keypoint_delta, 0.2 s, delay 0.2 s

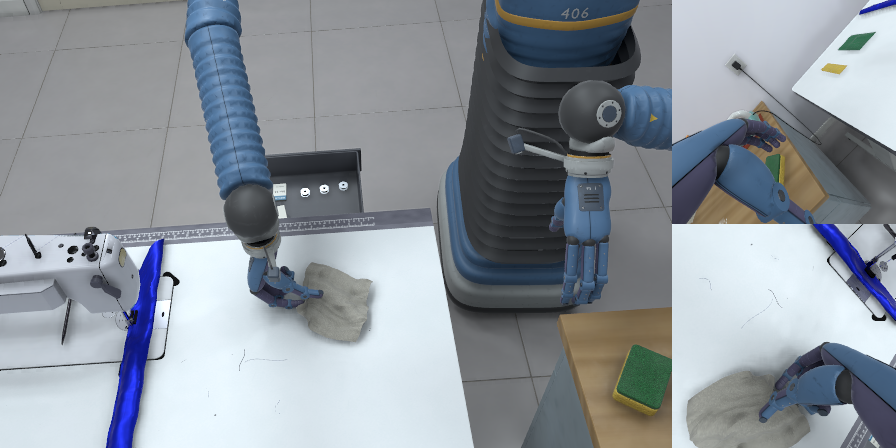R -110 1013 670, 67 74 0, -74 67 -4, 15, tips 16 19 145, 15 64 142, 6 34 80, -9 31 71. L 303 840 610, 0 100 0, 3 0 100, 116, tips 15 27 139, 23 -111 142, 6 -111 142, -11 -111 137. Camera 1148, -4 77 64, 100 5 0

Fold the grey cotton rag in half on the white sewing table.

R502456499474528506459523497t498499499i500505501m500500501r500500500 L499500500501500499501500499
